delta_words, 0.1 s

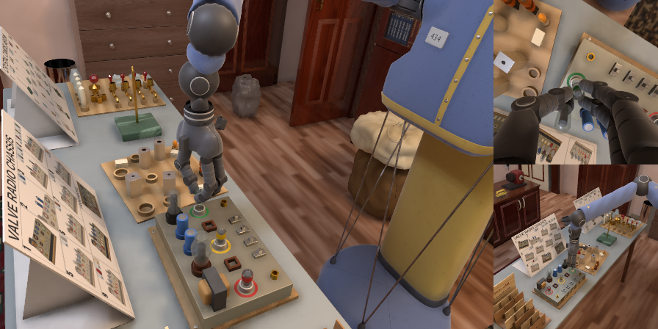R -68 534 693, 1 100 0, 77 0 -64, 7, tips 0 -15 176, 15 14 178, -15 15 177. Base. Camera 651, 4 55 83, 100 -8 0

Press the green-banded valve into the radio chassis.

R right 0 tipaway 0 close 7t500509496i500491496m500494498 B500500500
